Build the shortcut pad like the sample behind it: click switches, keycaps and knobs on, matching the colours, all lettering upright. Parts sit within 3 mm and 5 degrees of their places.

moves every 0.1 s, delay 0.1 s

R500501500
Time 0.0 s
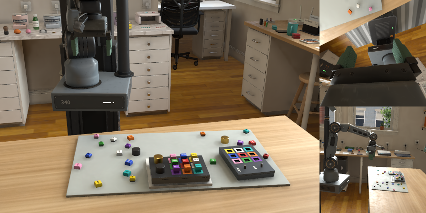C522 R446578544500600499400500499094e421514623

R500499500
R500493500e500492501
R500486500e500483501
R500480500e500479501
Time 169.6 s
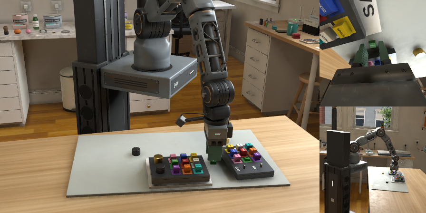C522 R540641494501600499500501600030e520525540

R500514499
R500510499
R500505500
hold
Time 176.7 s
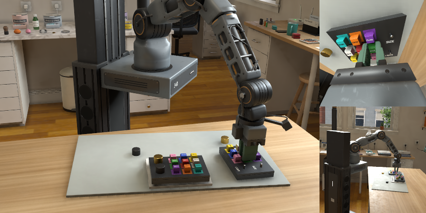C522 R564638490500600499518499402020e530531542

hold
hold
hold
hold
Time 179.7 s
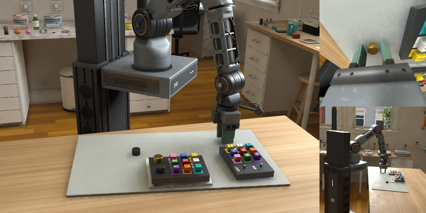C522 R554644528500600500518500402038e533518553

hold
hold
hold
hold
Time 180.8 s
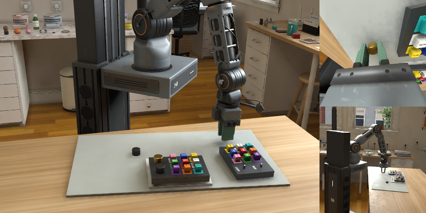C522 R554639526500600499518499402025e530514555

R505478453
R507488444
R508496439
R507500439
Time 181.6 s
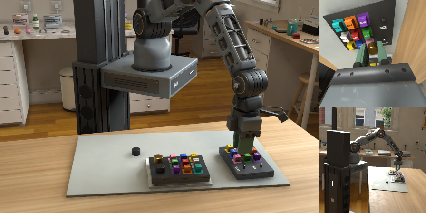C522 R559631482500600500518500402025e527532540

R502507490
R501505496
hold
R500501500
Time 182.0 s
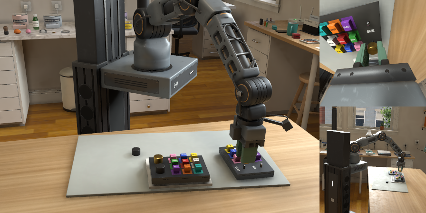C522 R559633478500600500518500402025e527535538

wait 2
R500505500
R500508500
R500509500
R500507500
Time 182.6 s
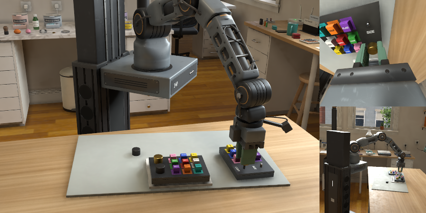C522 R559635478500600499518499402025e527536538

R500505500
R500503500
hold
hold
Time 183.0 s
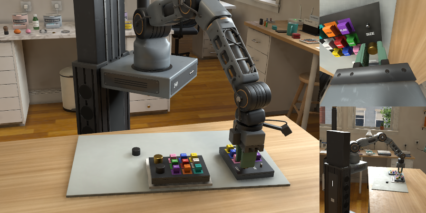C522 R559637478500600499518499402025e527537538

R500505500
R500509500
R500511500
R500511500
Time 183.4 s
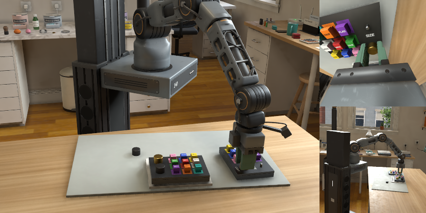C522 R559638478500600499518499402025e528538537

R500514500
hold
R500507500
R500500500
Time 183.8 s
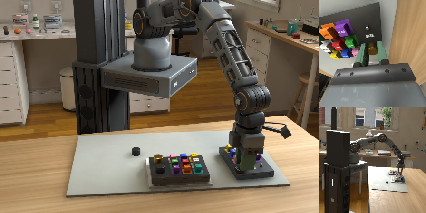C522 R559639478500600499518499402025e528539537

R500499500
R500499500
hold
R500500500
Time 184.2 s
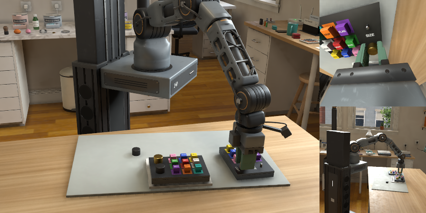C522 R559638478500600499518499402025e527538537

hold
hold
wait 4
R500497500
R500493500
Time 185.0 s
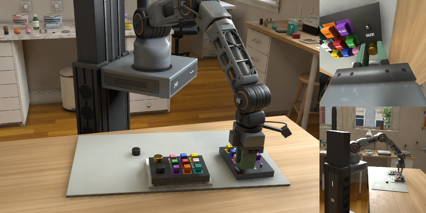C522 R559637478500600499518499402025e527537537

R500493500
R500495500
R500497500
hold
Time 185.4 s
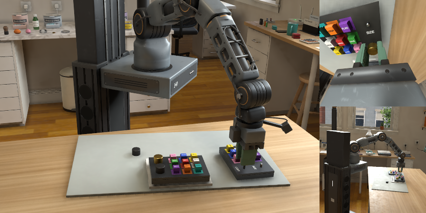C522 R559634478500600499518499402025e527535538

hold
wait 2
R501504500
R501507500
R500507500
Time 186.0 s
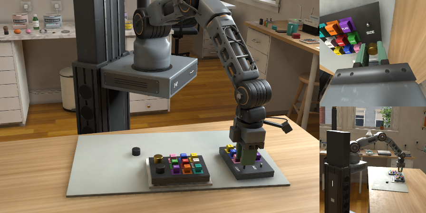C522 R560636478500600499518499402025e527536538

R500506500
R500504500
hold
R500502500
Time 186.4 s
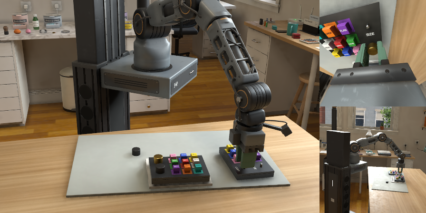C522 R559637478500600499518499402025e527537537

hold
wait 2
R500503500
R500505500
R500505500
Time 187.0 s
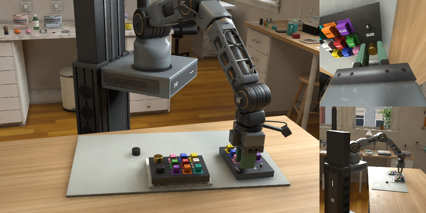C522 R559638478500600499518499402025e528538537

R500504500500500500510
R500502500500500500506
hold
hold
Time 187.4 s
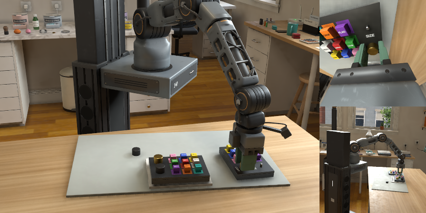C522 R559639478500600500518500402035e528538537

hold
hold
hold
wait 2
R500495500
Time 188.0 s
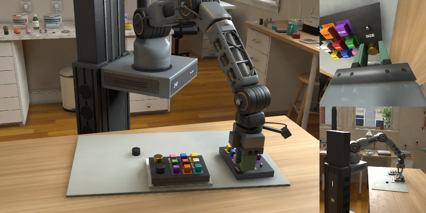C522 R559639478500600500518499402031e528538537

R500489500
R500490500
R500496500
R500500500
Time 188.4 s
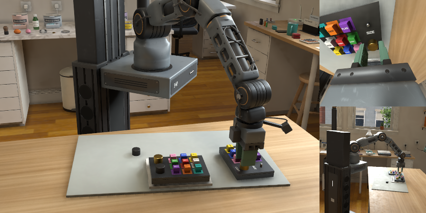C522 R559635478500600499518499402031e527536538

hold
R500501500500500500470
hold
hold
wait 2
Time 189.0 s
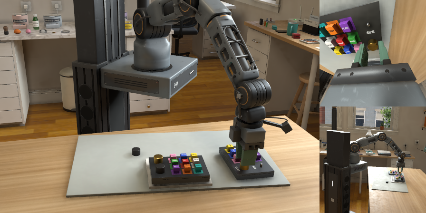C522 R559635478500600500518500402021e527536538

hold
hold
hold
R501504500
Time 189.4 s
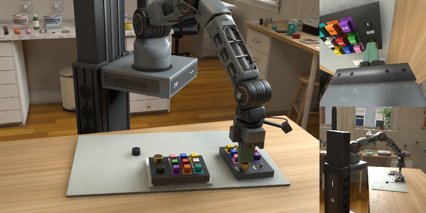C522 R559635478500600500518500402000e527536538

R500510500
R500514500
R500516500
R500518500
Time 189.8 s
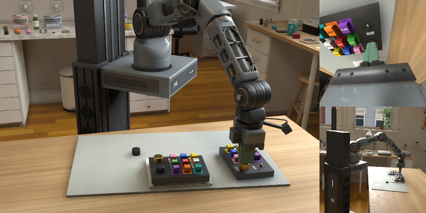C522 R560636478500600499518499402000e527537538

R500519500
R500514500
R500507500
R500503500
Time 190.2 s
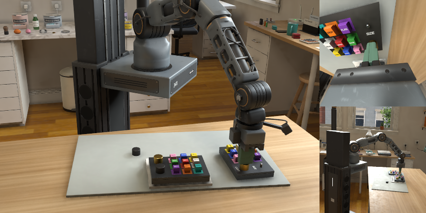C522 R559636478500600500518500402000e527537538

hold
R500502500
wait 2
R496496501
R490490504500500500538
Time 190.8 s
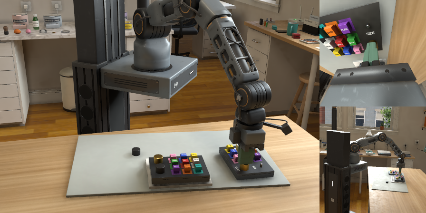C522 R559636478500600500518500402000e527536538

R477489508
R464492513
R454495516
R450498518
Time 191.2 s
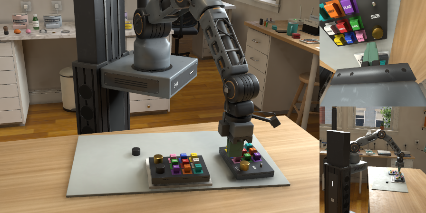C522 R547631483500600499518499402007e519525540

R448500519
R448501519
R448501519
R448501519
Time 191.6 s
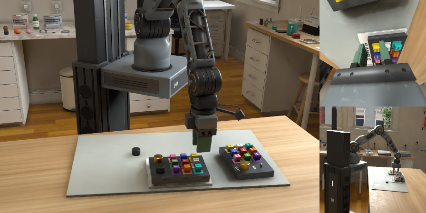C522 R524631491500600499518499402038e508516543

R448501519
R447502519
R448505518
R450509517
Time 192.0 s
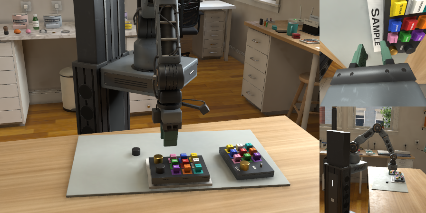C522 R501631500500600499518499402038e495511545

R457514515
R467518512
R479519507
R490516503
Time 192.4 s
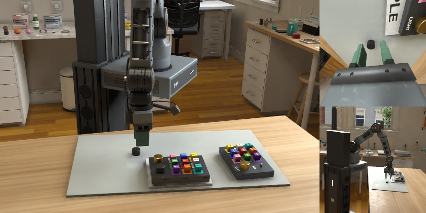C522 R484637506500600500518499402038e486513543

R497511501
R499506500
hold
hold
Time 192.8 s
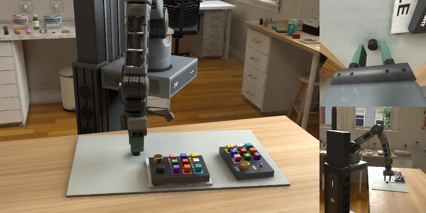C522 R482641507500600499518500402038e486515541

hold
R500506500
R500510500
R500510500
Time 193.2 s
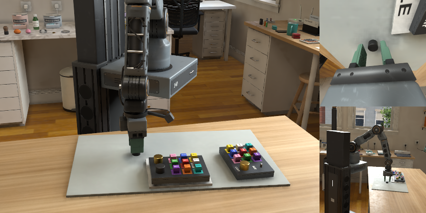C522 R482643507500600500518500402038e486517540

R500507500
R500504500
hold
hold
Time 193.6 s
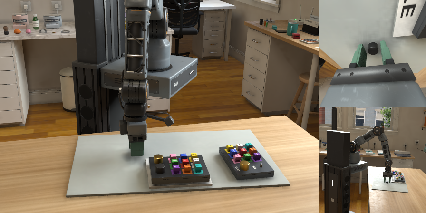C522 R482644507500600499518500402038e486518539

R500501500500500500462
hold
hold
hold
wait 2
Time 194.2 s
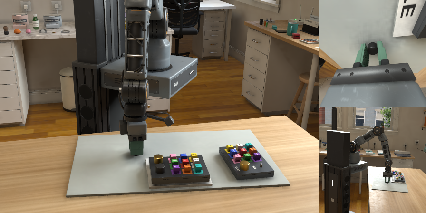C522 R482644507500600499518500402024e486518539

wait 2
R501493499
R504484498
R513475496
R524471494
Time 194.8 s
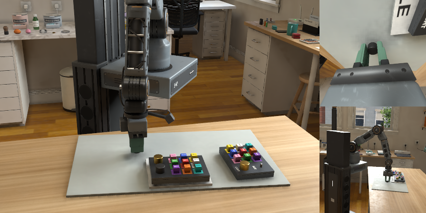C522 R483639506500600499518499402024e488513543

R538476490
R548484486
R553492484
R554497485
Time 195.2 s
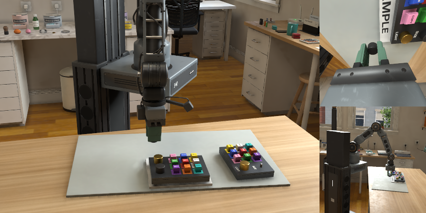C522 R501629501499600499518500402024e499510546

R554500485
R555501484
R554502484
R554502484
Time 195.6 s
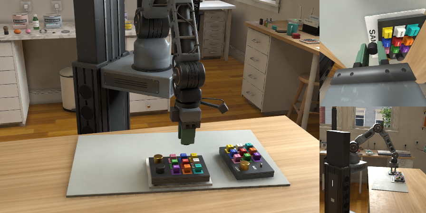C522 R525629494499600500518500402024e512515544

R554502484
R555502484
R554502485
R552503485
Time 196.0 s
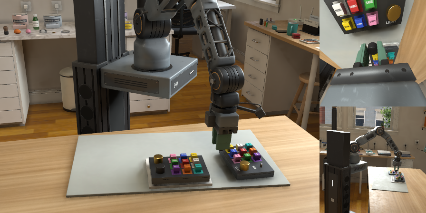C522 R550629487500600500518500402024e524525542

R547505486
R539508489
R527509492
R516509495
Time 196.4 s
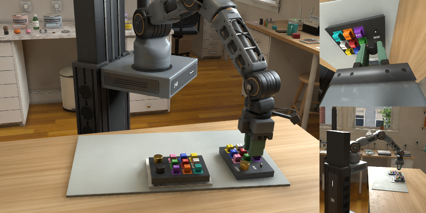C522 R569631481500600500518500402024e532536541

R507507497
R503505499
R500503500
hold
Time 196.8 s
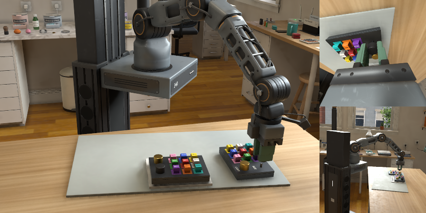C522 R572633480500600500518500402024e533539540

hold
hold
R500505500
R500508500
R500508500
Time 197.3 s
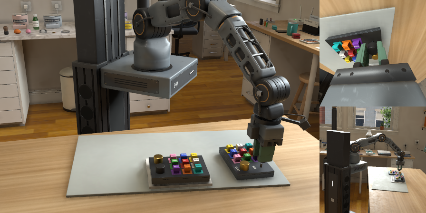C522 R572634480500600500518500402024e533540540

R500506500
R500505500
R500504500
hold
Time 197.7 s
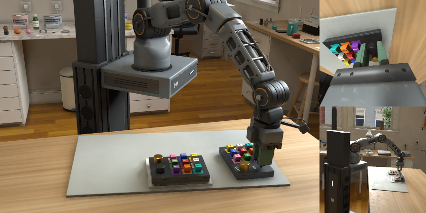C522 R572636480500600500518500402024e533541539

hold
hold
R500503500
R500505500
R500505500
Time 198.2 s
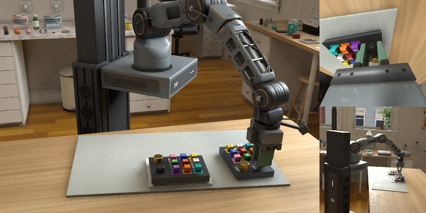C522 R572637480500600499518499402024e533542539

R501504500500500500510
R501502500500500500506
hold
hold
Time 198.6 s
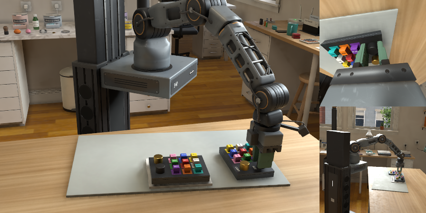C522 R572638480500600499518499402034e534542539

hold
hold
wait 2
R499495500
R500490500
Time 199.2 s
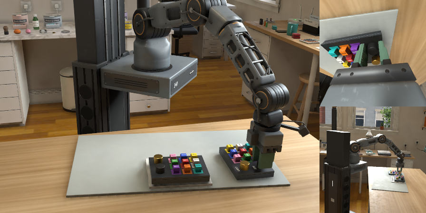C522 R572638480500600500518500402030e533542539

R500491500
R500497500
hold
R500501500500500500470
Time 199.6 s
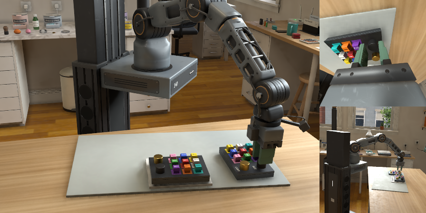C522 R572635480500600500518499402030e533540540

R500501500
hold
hold
hold
hold
